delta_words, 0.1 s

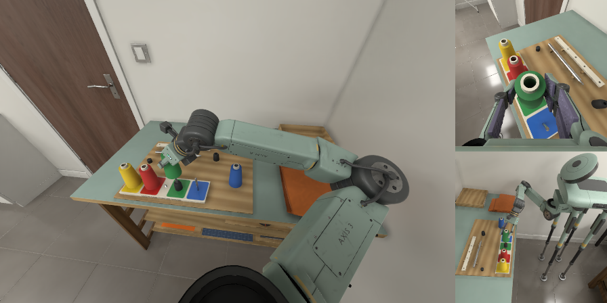R -199 354 379, -58 72 39, 57 1 82, 49. Base. Camera 1312, 0 64 77, 100 0 0

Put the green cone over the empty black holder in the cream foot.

R left 1 down 15 away 1 tipaway 0 close 10 B500500500
